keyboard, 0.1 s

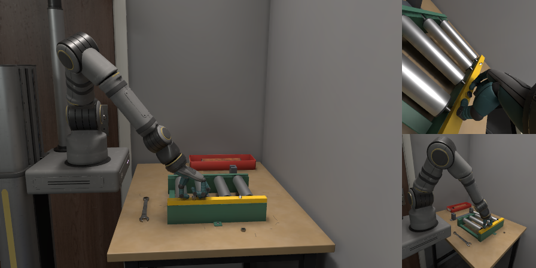R -17 394 906, -1 100 -1, 100 1 5, 15, tips 15 20 91, 14 58 91, 5 37 62. Base. Camera 465, 0 21 98, 100 -1 0

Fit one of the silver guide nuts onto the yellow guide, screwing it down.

> r1 q12
